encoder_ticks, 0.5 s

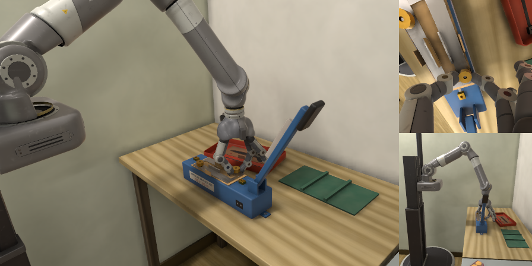R joints 1 54 -24 102 29 38 -32, 570 -187 97, 0 0 -100, 89 -45 0, 19, tips 0 -23 175, 30 99 175, 0 19 178, -30 98 175. Torso joints 885. Base. Camera -111 -789 593, 61 69 -38, 73 -68 -8
2057,2665,1770,3205,2377,2476,1680,19,0,-23,175,30,99,175,0,19,178,-30,98,175,885,0,0,2048

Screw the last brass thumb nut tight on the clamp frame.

2055,2666,1770,3201,2375,2481,1680,32,0,-31,176,30,112,167,0,27,178,-30,112,167,885,0,0,2048
